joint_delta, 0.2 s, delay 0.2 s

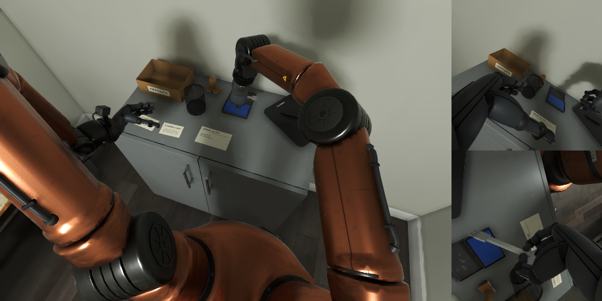R joints -19 79 28 47 141 -65 31, 581 167 158, 60 31 -74, -76 -7 -65, 0, tips 15 30 90, 16 46 92, 5 37 53, -8 36 46. L joints 35 18 -28 137 102 61 -82, 364 353 232, 55 -75 -36, -73 -65 24, 81, tips 13 10 103, 18 -89 104, 3 -89 105, -11 -90 102. Torso joints 164. Camera 44 23 736, 48 17 -86, 33 -94 0

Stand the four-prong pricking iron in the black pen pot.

R505522566471516569604500t502513493i503488491m500500501r500500500 L500499500500499500501500
